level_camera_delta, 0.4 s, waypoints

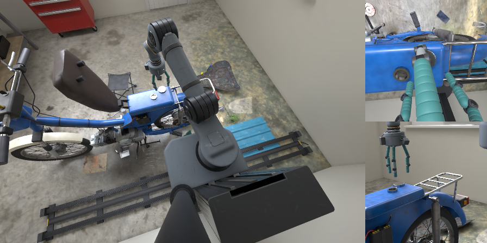R -156 779 629, -1 100 0, 55 0 83, 91. Camera 852, 0 92 40, 100 0 0

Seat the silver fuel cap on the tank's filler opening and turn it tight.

R499528501500500500482
